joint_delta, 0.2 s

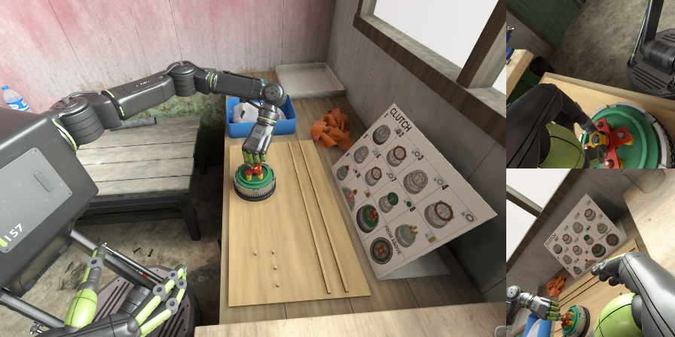R joints 38 32 -13 124 81 -68 87, 427 -47 1134, -19 97 -11, 96 16 -24, 96, tips 15 -12 123, 21 106 124, 4 106 125, -13 107 122, -28 104 102. L joints 90 68 -95 70 128 -93 -104, 432 422 920, 2 0 -100, 26 97 0, 6, tips 17 -32 125, 16 -60 125, 7 -45 63, -10 -43 56, -22 -41 51. Torso joints 383. Base. Camera 648 -152 1477, -26 68 -69, 95 32 -4

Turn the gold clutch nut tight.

R500500500499500500500500 L500498498501496501510494t500483494i503516494m500500501r499500501l500500500 B500500500
